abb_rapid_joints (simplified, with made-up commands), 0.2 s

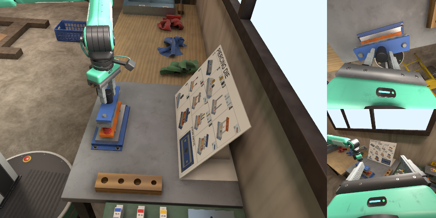R joints -14 61 41 142 -89 45 -7, 451 -312 411, 77 62 -15, 63 -77 11, 110. L joints 89 27 -94 101 -92 86 54, 559 59 158, 0 0 -100, -34 -94 0, 40. Torso joints 691. Camera 785 -515 671, -4 72 -69, 99 11 5
T_ROB_R: MoveAbsJ [-13.8,61.5,40.8,141.9,-89.0,45.2,-6.8], v10, fine, tool0;
T_ROB_R: g_MoveTo 110.0;
T_ROB_L: MoveAbsJ [88.9,26.7,-93.6,101.0,-91.9,85.9,54.5], v10, fine, tool0;
T_ROB_L: g_MoveTo 39.7;
Set_torso [690.9];

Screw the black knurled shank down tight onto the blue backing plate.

T_ROB_L: MoveAbsJ [88.4,26.7,-93.1,101.0,-92.3,86.3,81.5], v10, fine, tool0;
